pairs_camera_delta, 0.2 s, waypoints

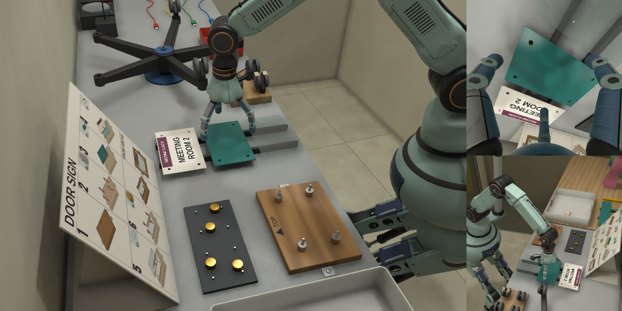R -22 -84 1143, -1 77 63, 26 61 -75, 134, tips 0 -76 147, 65 37 147, -65 38 147. Base. Camera 724, 1 -77 -64

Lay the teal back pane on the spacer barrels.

position x=-2 y=-3 z=+5 rotation rx=+0.4 ry=-0.1 rz=+0.2 grip=+1 thumb thumb_x=+0 thumb_y=+0 thumb_z=+0 index index_x=+0 index_y=+0 index_z=-1 middle middle_x=+0 middle_y=+0 middle_z=-1 | base forward=+0 left=+0 turn_left=+0.0
